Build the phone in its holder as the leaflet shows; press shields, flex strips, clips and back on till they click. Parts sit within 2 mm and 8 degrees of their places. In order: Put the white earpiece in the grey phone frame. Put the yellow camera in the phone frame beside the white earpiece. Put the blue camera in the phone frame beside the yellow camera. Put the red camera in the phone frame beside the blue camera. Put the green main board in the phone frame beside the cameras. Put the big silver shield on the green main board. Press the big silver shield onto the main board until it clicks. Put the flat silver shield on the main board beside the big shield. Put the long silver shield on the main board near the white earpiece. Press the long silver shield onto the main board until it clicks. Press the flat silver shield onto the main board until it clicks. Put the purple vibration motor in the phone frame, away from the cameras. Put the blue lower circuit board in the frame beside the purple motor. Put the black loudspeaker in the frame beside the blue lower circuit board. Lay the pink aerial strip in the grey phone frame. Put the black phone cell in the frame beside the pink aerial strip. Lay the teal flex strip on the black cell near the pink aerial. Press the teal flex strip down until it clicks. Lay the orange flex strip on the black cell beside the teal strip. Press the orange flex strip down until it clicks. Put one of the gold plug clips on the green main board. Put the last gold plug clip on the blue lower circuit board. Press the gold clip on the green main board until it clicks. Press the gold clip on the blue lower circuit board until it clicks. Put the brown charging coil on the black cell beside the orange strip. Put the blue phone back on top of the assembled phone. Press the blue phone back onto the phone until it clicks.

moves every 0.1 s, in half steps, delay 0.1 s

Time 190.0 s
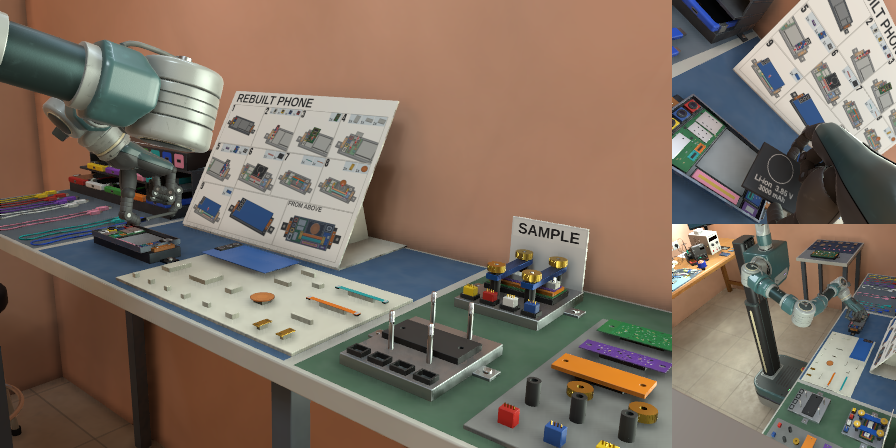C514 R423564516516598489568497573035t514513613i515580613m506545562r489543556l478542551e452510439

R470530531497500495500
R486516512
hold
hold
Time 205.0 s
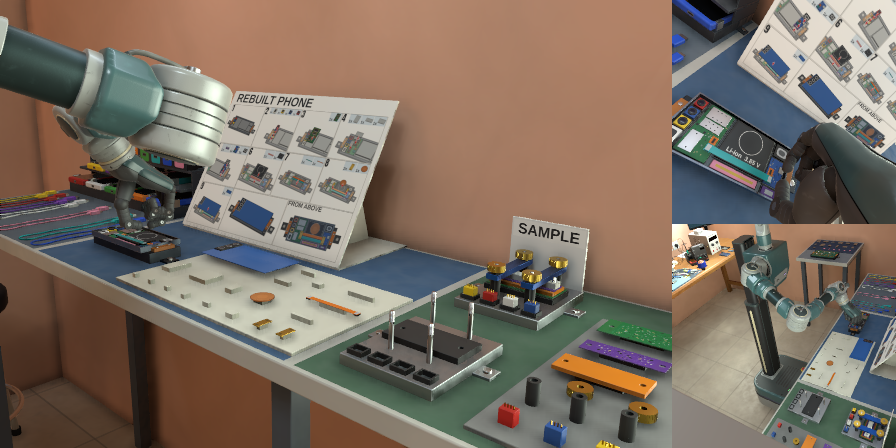C514 R420569513495600494573508568002t518534606i518559608m506544574r490540566l479539559e455513432

R476506518503494497500t500504500i501495500e488500519
R459514534506490493500e477504535
R454518536509490492500t500503500i501495500e473510536
R462520530506492493500i500496500
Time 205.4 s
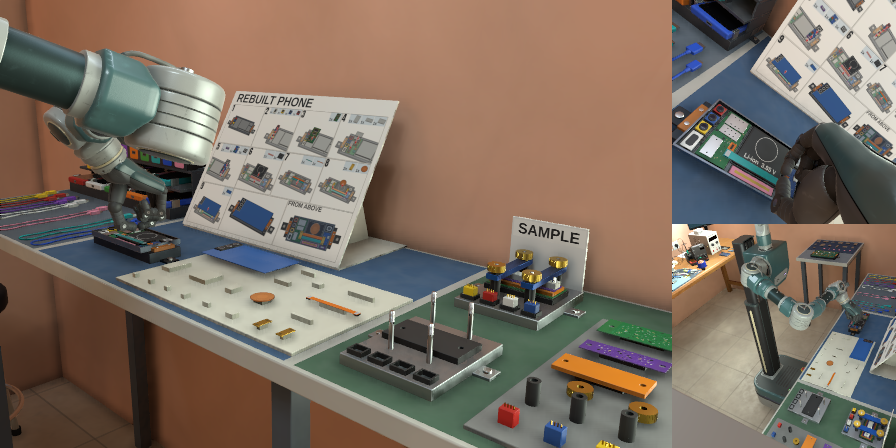C514 R415571518498600497570504572000t518538606i519555608m506544574r490540566l479539560e452513436

R478518516503494497500t500502500
R493518504t500503500i500498500
R499516498t500504500
R499516496t500500499i500498499
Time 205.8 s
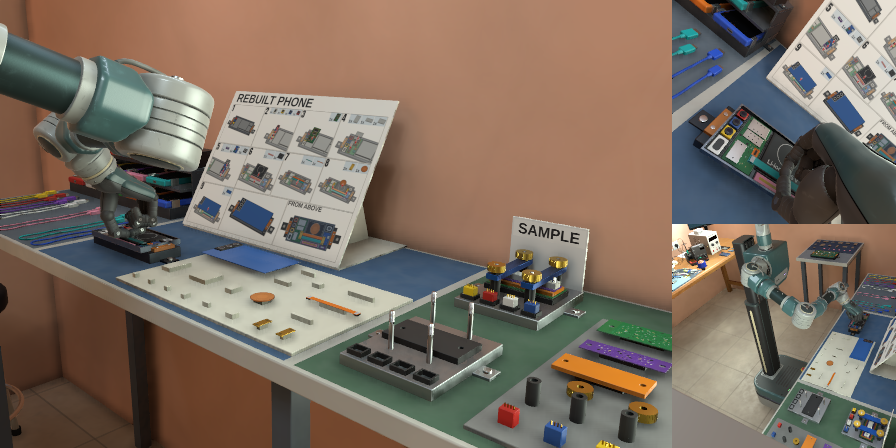C514 R411575521500600499567501574000t518540607i519552608m506544574r490540566l479539560e449515440

R499518496t500502499i500497499m500500499r500500499l500501499
R501522496t501504497i501494497m500500497r500500497l500500498
R500528494t501508497i501492497l501500497
R500532492t501507497m500500497r500500497l501500497
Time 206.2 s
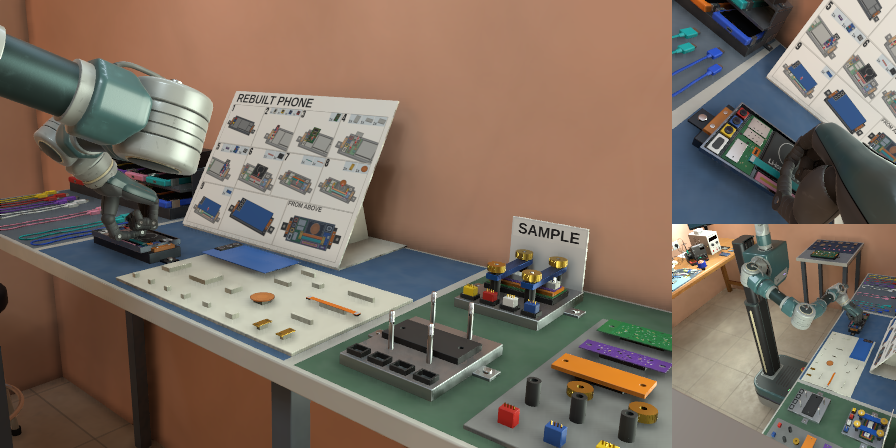C514 R412576521500600501567500574000t518540605i520551606m507544572r490540564l479539558e448517439

R498532491m500500497r500500497
R498530493i498495499m500500497l500500498
R495518494m500500497r500500497l500500498
R497508497m500500497l500500498
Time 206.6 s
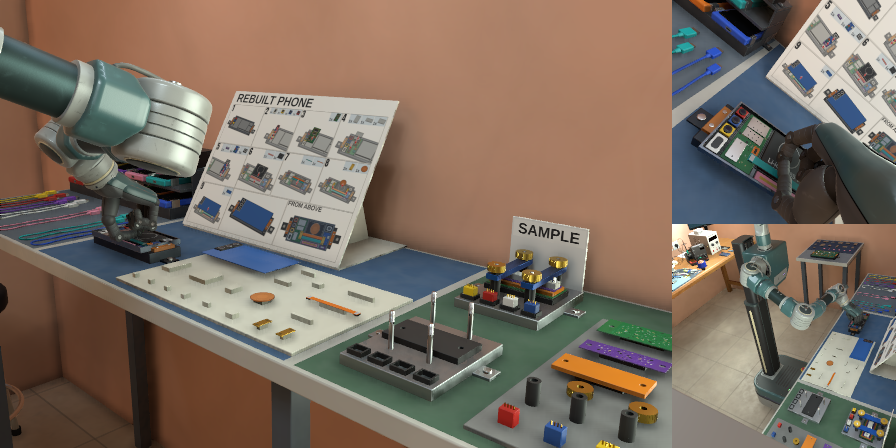C514 R412576521500600501567499574000t517540604i522549605m507544568r490540561l479539555e448517439

R499498498m500500497r500501497l500501498
R499492498i500494498m500500497l500501498e503490503
R499486498i500494497m500500497r500501498e503488503
R496482499t502508496m500501498r500501498l500501498e503488503
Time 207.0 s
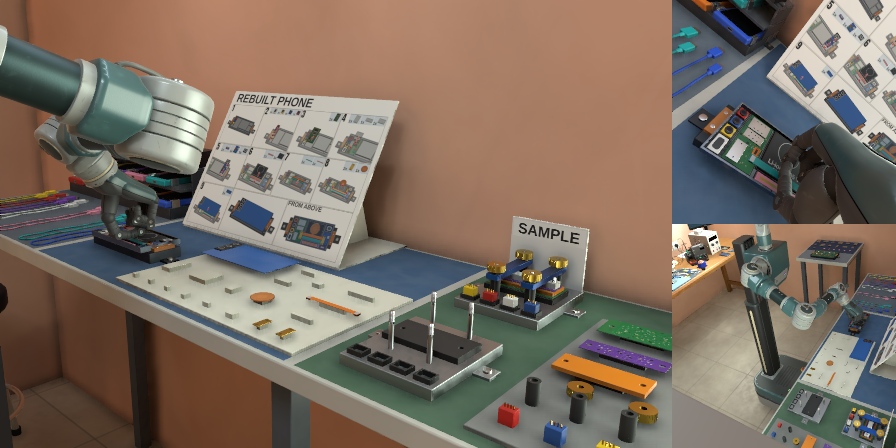C514 R412575521500600499567501574000t517540606i520550607m507544565r490541558l478540553e449516439

R496488499
Rm500501499r500501499l500501499
Rt501506497i498496497m500501498r500501499l500501499
Rt500501499i498500499m500501499r499501499
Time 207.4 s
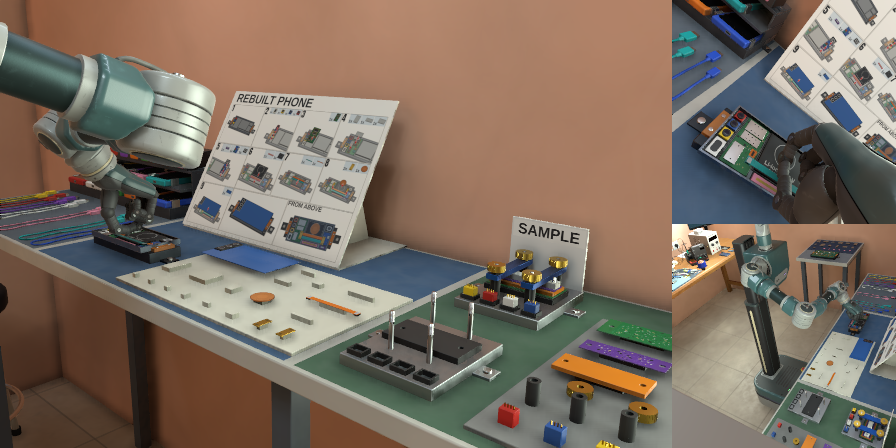C514 R411573521500600499567501574000t517541606i522549607m507545563r490542556l478541551e449515440

Rm500500502r499501501l501500501
R498506499i501499499m500499504r500500503l501499503
R498514499m500499504r500499503
R498518499m500499503r500499503l500499503
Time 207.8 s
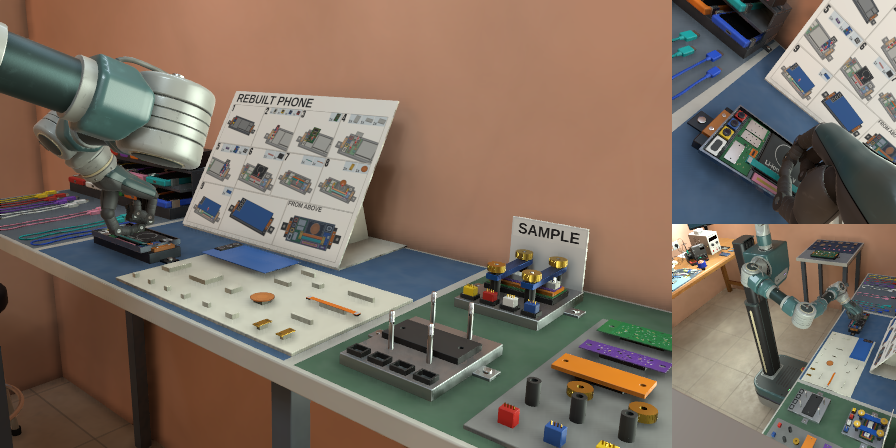C514 R411574521500600499567501574000t517540606i520551607m507545565r490542558l479541552e449515440

R499520498m500499502
R499522496i500499500
R500530494t501504499i500497499m500500501
R500538492t502507498i501494498m500501499r500500499l501500499
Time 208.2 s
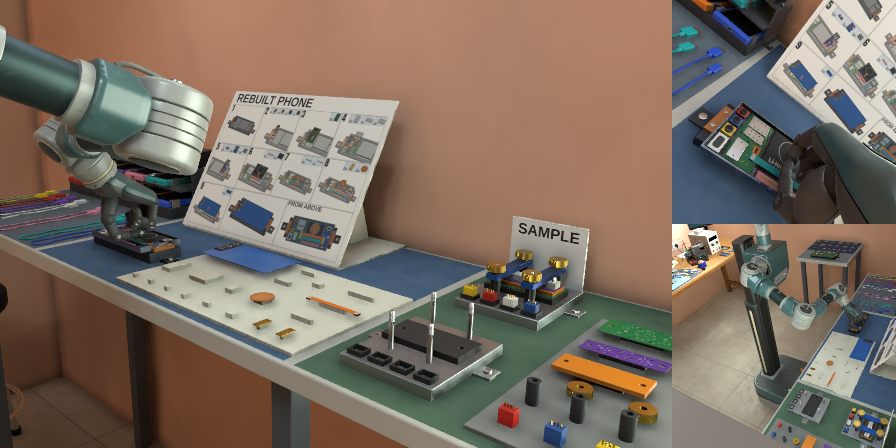C514 R412576521500600500567500574000t517540604i520551606m507544567r490542560l478540555e449516439

R502544492m500501498r500501498l501501498
R502544492m500500497r500501497
Rt501507499i498495500m500500497l500501498
Rr500501498
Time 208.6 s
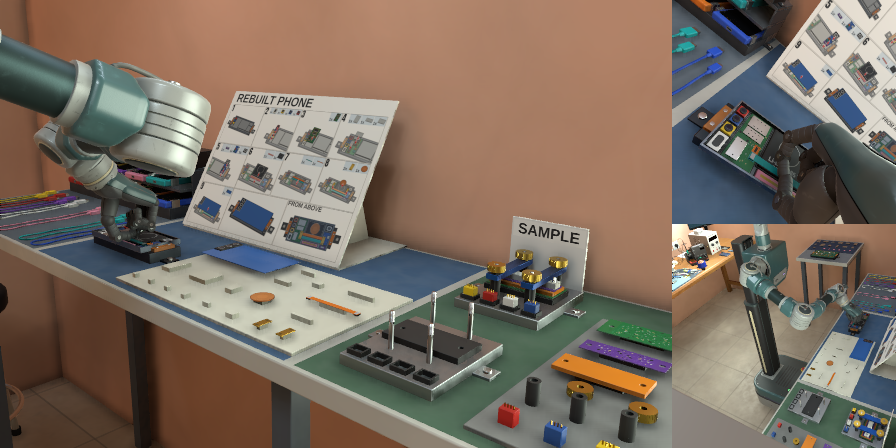C514 R412576520500600501567500574000t518540603i523549604m507544565r490542558l479541553e448517439

R500544492l500500499
Rm500501499l500500499
R503544490
R503542490
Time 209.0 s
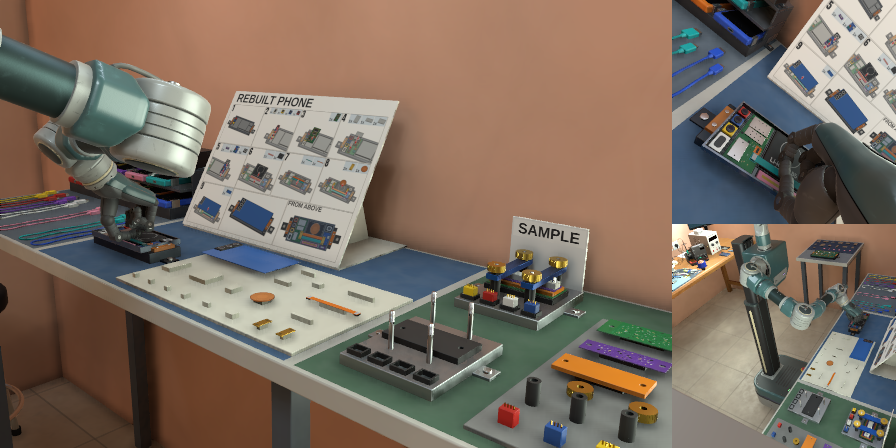C514 R411576521499600501567500574000t516541603i522550604m507545563r490543556l478542551e448517439

R502528494
R501512496
R499500498e501492502
R498492499r500500499
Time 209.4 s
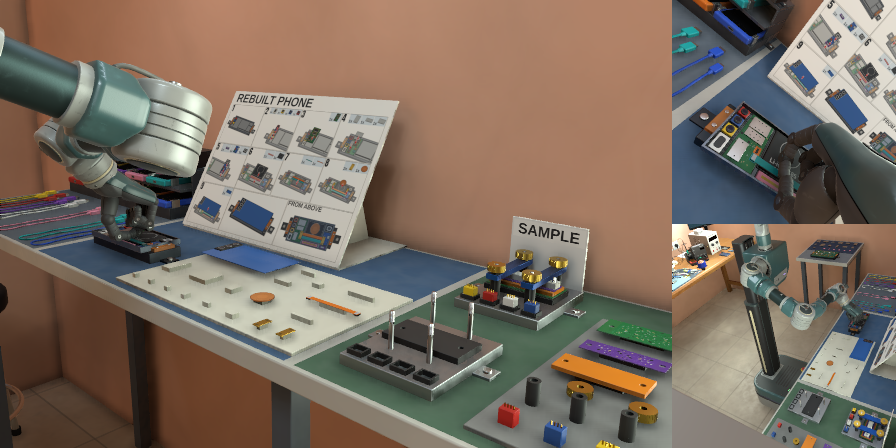C514 R411576521500600500567501574000t516541605i522549606m507545563r490543556l478542551e448517439

R498486499t503508497
R496480499t502507497i499495497
R496486499t502507496
Rt502507496
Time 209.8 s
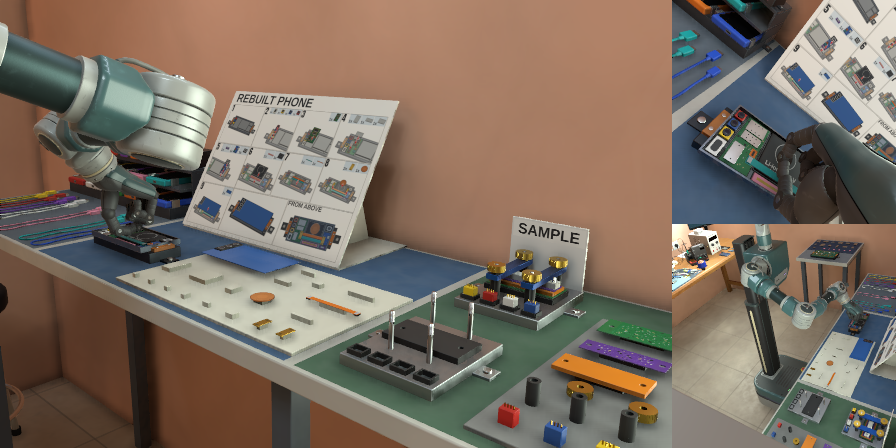C514 R411573521500600499567501574000t517541606i523549607m507545563r490543556l478542551e449515440

hold
hold
Rt501503499i496499500m500500498r500501498l500501499
R501498496t501501499i497501500m500500499r500501500l500501500
R522490482t501499499i497503500m500499502r500499502l500499501
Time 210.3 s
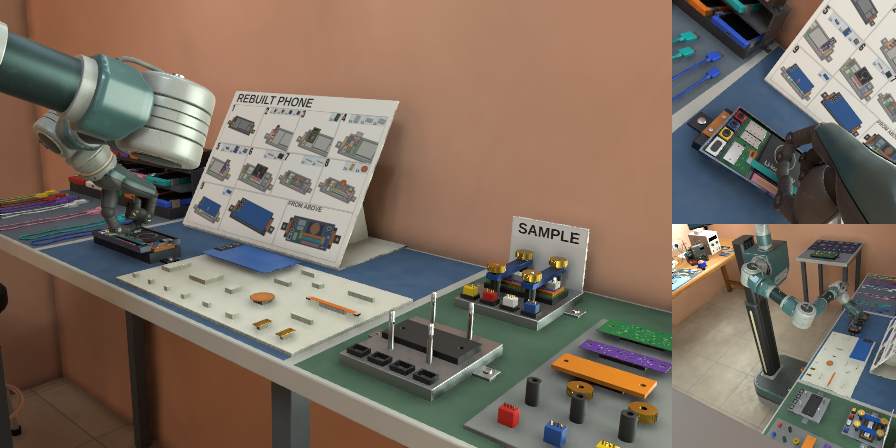C514 R411573521500600499567501574000t516541606i522550607m507545562r490543555l478542550e449515440

R546484464t501495500i499506500m500500507r500498506l501499504
R574484443t501493500i499509500m500499510r500497506l501497508e555476427
R593486428i498508501m500501507r500498508e560476403
R601490422m500500505e558474390
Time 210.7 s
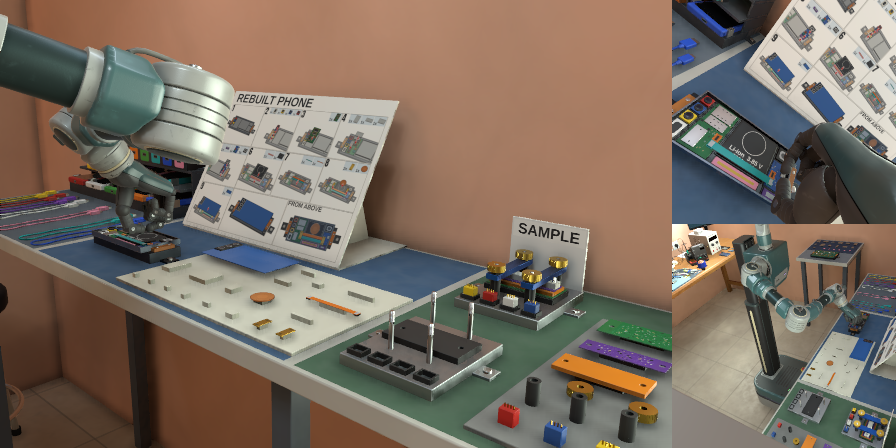C514 R423570511500600499567501574001t517535606i520558607m507544570r490541561l478540556e456512431

R601494420m500499503r500500504e547474385
R601494422i500499500l501500501e537472384
R599496421i500499500e526474385
R599498421l500500501e519468387
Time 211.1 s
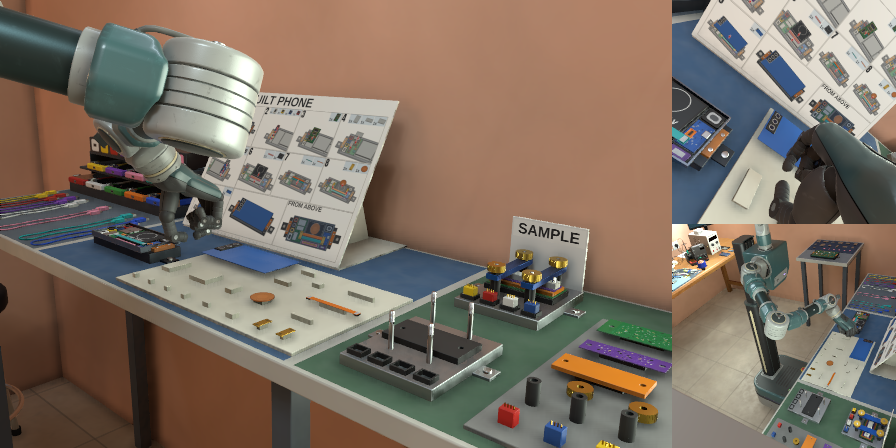C514 R445569494500600499567501574004t518533606i518560608m507544574r490540566l479539559e466507406

R601498422
R601498422
R601500422
R601502422
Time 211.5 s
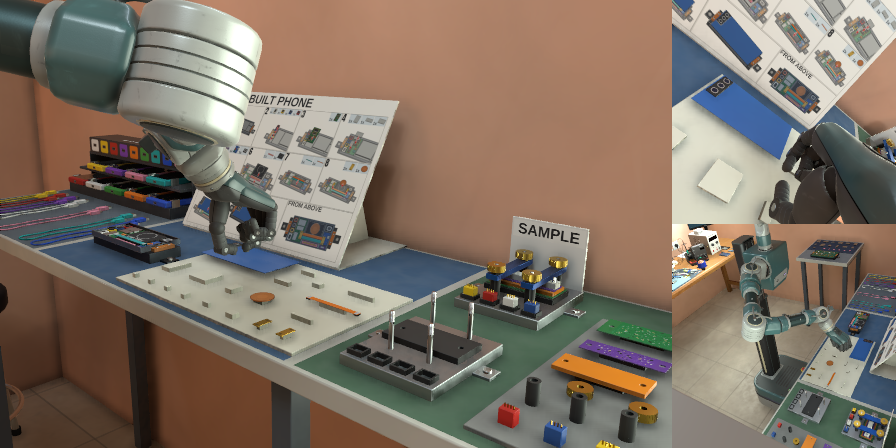C514 R467569477500600499567501574004t518533606i518560608m507543574r490540566l478539560e468500382

R599504421e486470421
R599506421
R598506423
R593508428
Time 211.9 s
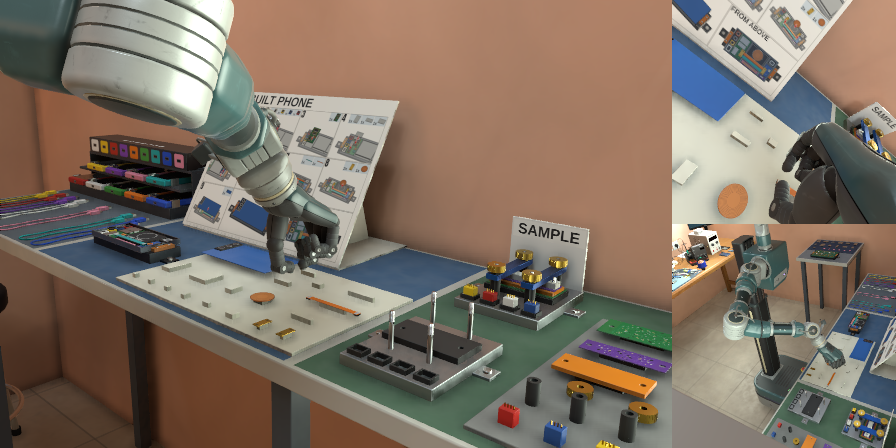C514 R489570460499600499567501574004t518533606i518560608m507543574r490540566l478539560e465495365

R582510437
R560514453
R539518468
R517512484
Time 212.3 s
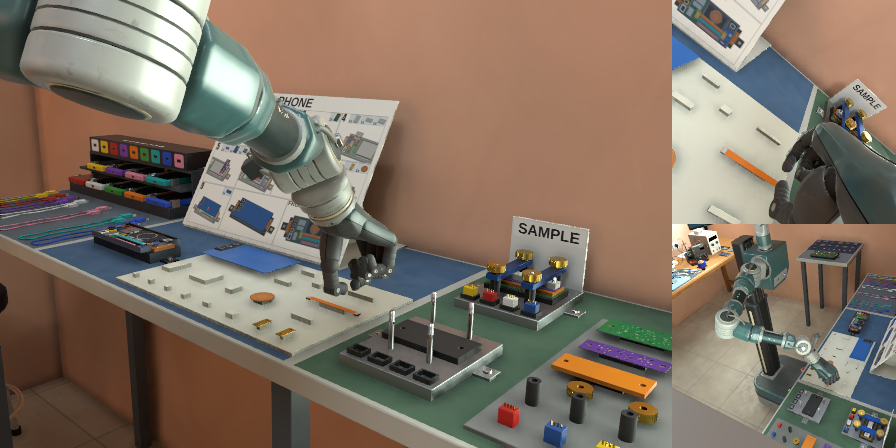C514 R505573447499600499567501574004t518533606i518560608m507543574r490540566l478539560e463493357

R504504495
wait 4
R496498501
hold
hold
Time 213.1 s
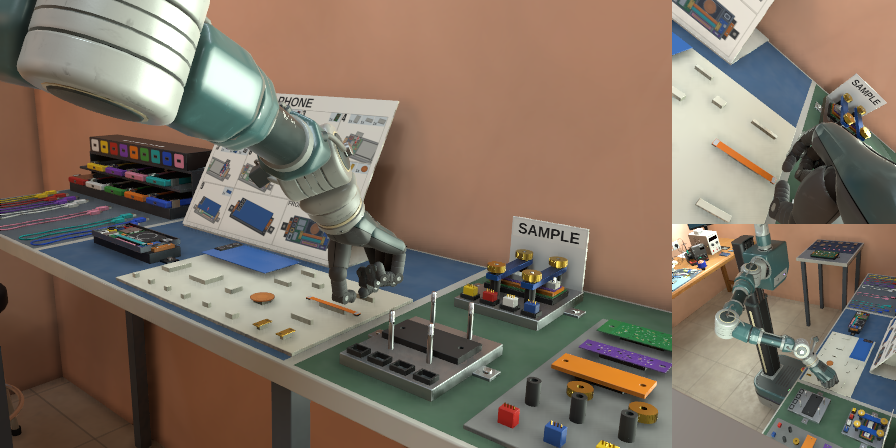C514 R506574446500600499567501574004t518533606i518560608m507543574r490540566l478539560e462493357

hold
R495508503502502501500
R494518505
R496522505
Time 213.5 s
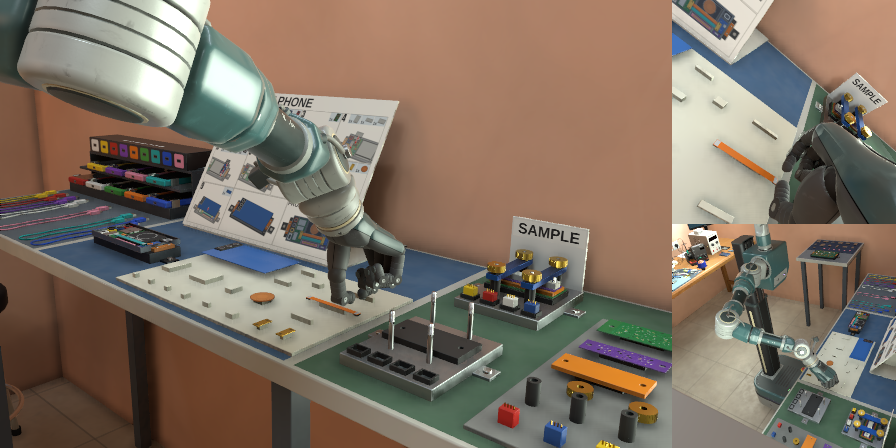C514 R506575446499600500568501574004t518533606i518560608m507543574r490540566l478539560e462493357

R498518501
R498512499
R498506499
hold
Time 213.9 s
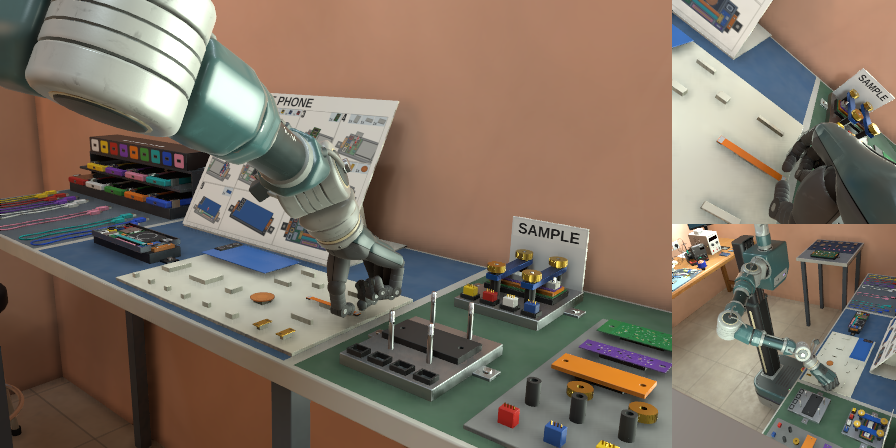C514 R506579447499600500568501574004t518533606i518560608m507543574r490540566l478539560e463495359

R496500499
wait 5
R498498499
hold
hold
hold
Rt500504501i501495500
hold
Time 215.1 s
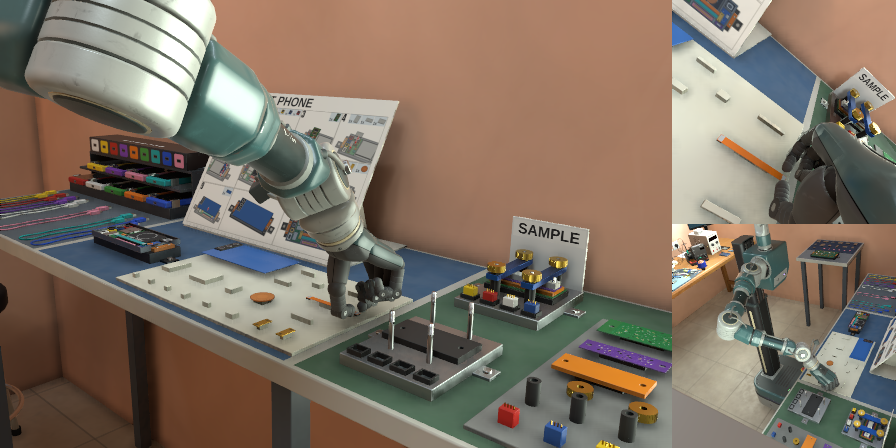C514 R506579447499600500568501574003t518533606i518560608m507543574r490540566l478539560e463495359

Rt500504500i501494499
Ri500495500
Rt500498499i500499499
Rt500501498i500497498m500500499r500500498l501500499
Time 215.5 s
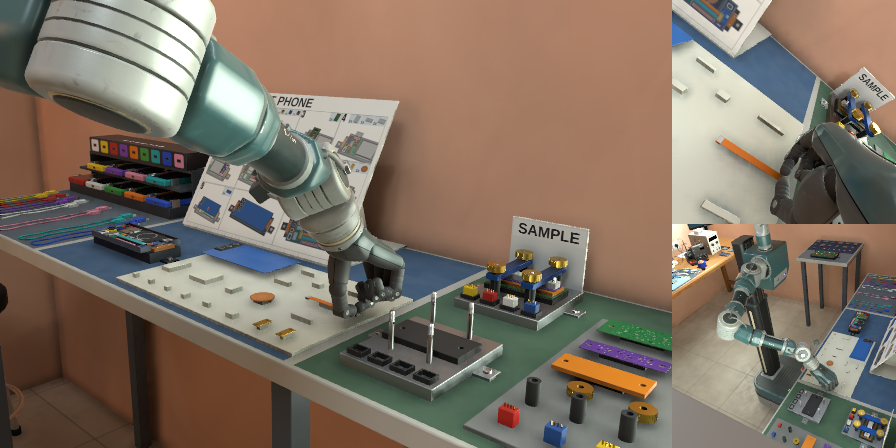C514 R506579447499600500568501574000t517536607i519555609m507543574r490540566l478539560e463495359

Rt501504497i501496497m500500497r500500497l501500497
hold
R498496499t501505498i501496498m500500497r500500497l501500497
R498492499m500500497r500500497l501500497
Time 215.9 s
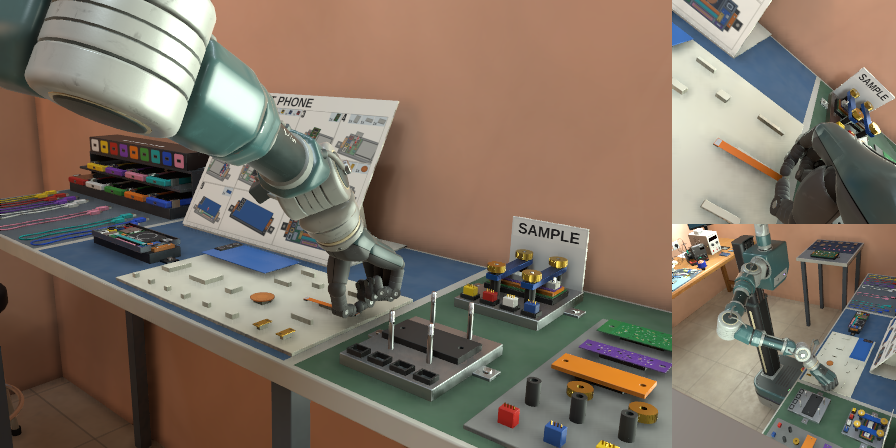C514 R506579447499600500568501574000t518535606i519554608m507544571r490540563l479539557e463495359

R496486499m500500497
R496480501m500500497r500500497l500500498
R498474501m500500497l500500498
R498474501m500500497r500500497l500500498e501488498
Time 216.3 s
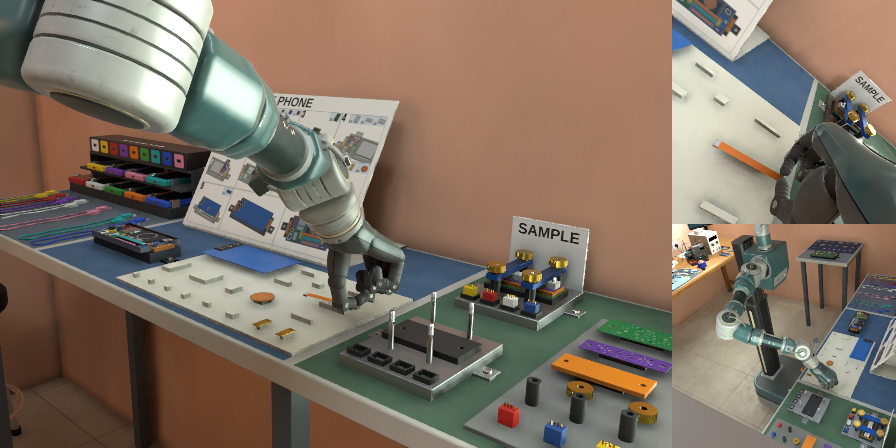C514 R506576447499600500568501574000t518536606i519554608m507544567r491540560l479539554e463494358

R496480499e501488498
Rm500501497r499501498l500501499
hold
hold
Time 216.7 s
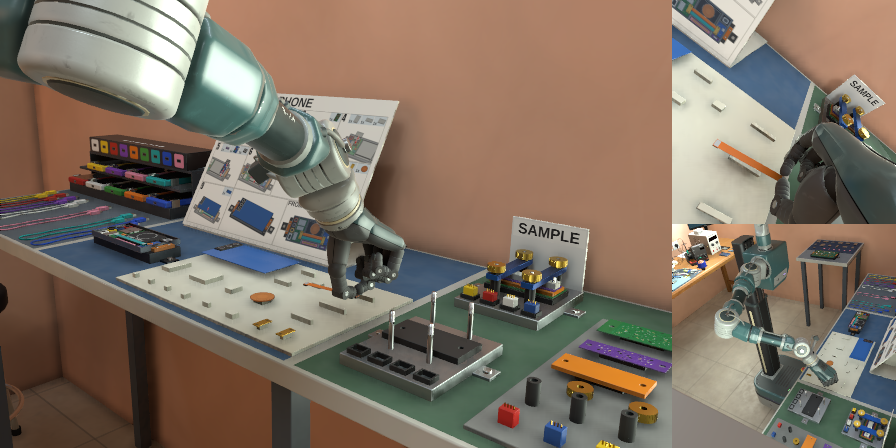C514 R506573446499600500568501573000t518536606i519554608m507544564r490540557l479540552e462492357

R473486519r500501499l500501499
R446474540
R418474563498502499500
R402482577498502501500r500502499l500501499
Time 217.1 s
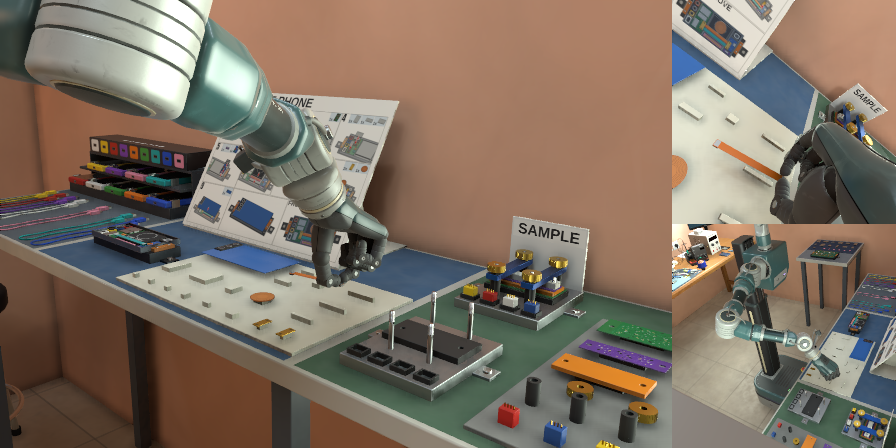C514 R499570452499600500568501573000t518536606i519554608m507545563r490541557l478541551e463492358

R396486584e520514560
R394490583499502502500e520512573
R394490583499502502500
R392494582
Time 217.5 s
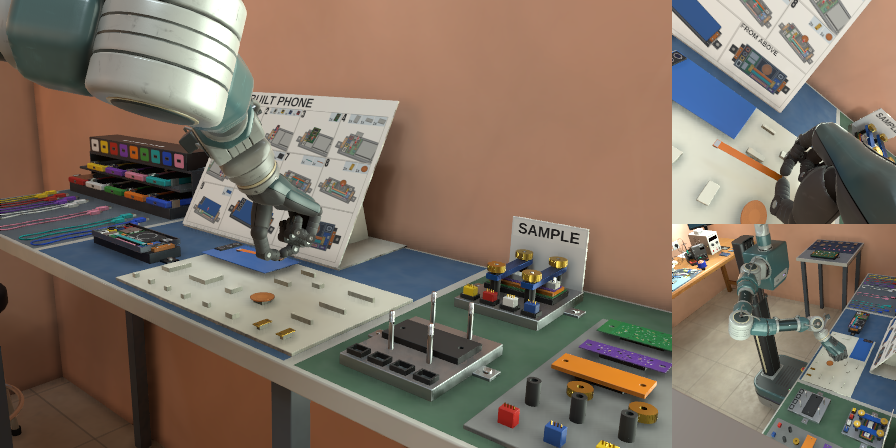C514 R477567470498600499569502572000t518536606i519554608m507545563r490543556l478542550e467495370

R392496582498502501500
R394498583e501528607
R394500583499500502500e493522613
R394502583499500502500e485524614
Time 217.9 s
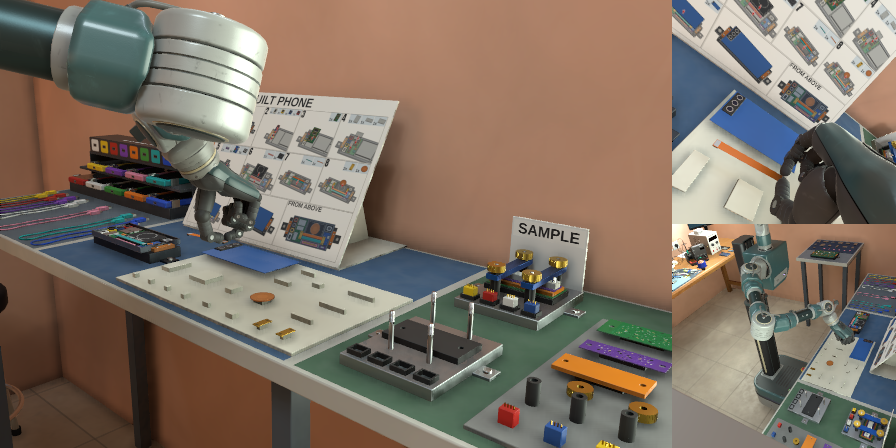C514 R455566488497600498570503571000t518536606i519554608m507545563r490543556l478542550e469501392

R394504583499502502500e476524616
R394506581499502502500e466524615
R402508575499502502500e458524604
R413512566e456520591
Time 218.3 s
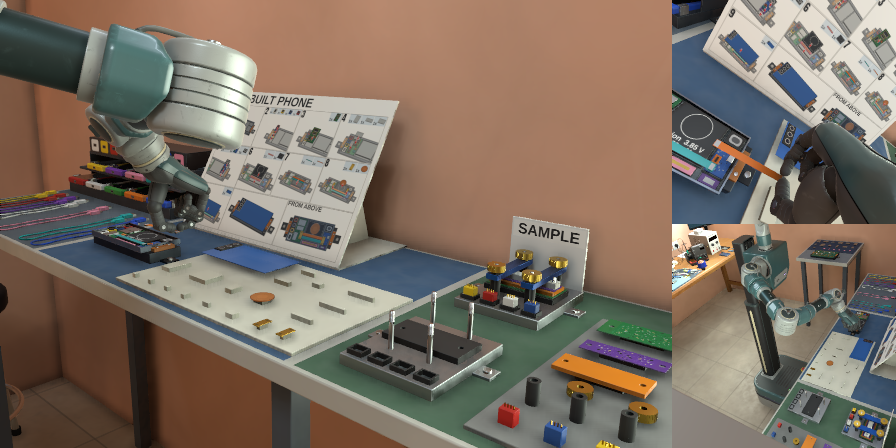C514 R433568506496600497570505571000t518536606i519554608m507545563r490543556l478542550e464506417

R435520549e462522566
R455524532500500500500e470518543
R476516516e484512520
hold
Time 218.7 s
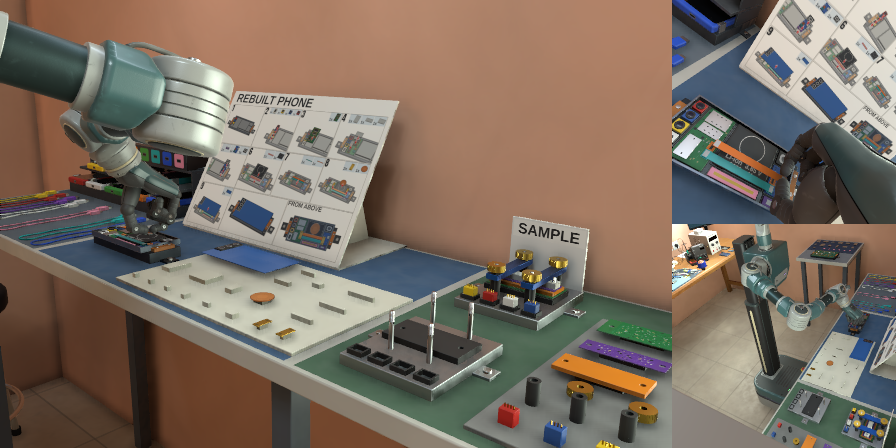C514 R421572516495600497571506570000t518536606i519554608m507545563r490543556l478542550e456510432

hold
hold
R498504499498502499500
R498510499
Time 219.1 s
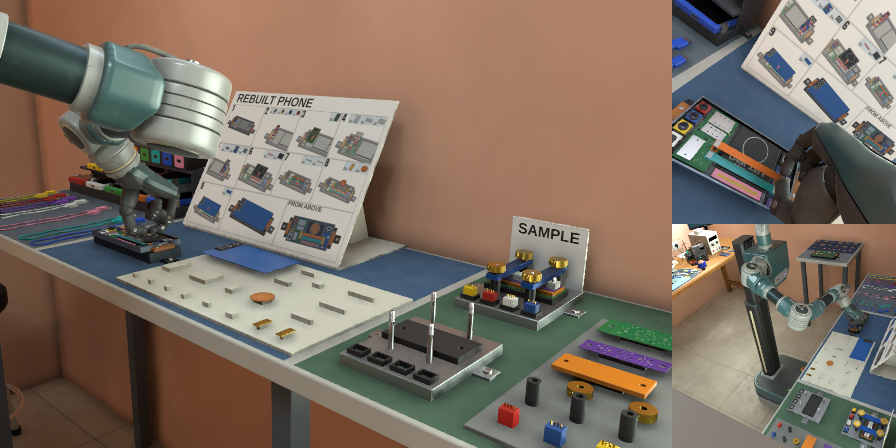C514 R421572516495600497571506570000t518536606i519554608m507545563r490543556l478542550e455511433

R498514499
R498512499
R498508499
R498504499
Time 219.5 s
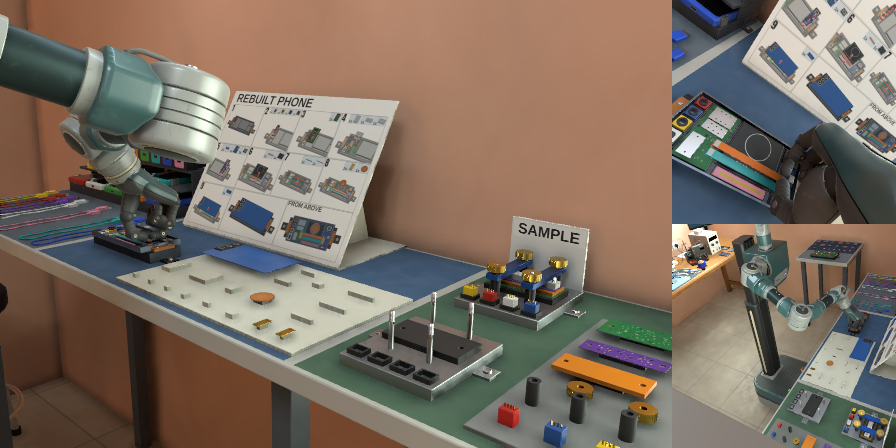C514 R421575516495600496571506570000t518536606i519554608m507545563r490543556l478542550e454512433

hold
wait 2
Rt500503499i500498499
Rt500500499i500499500
Rt500499500i500501500
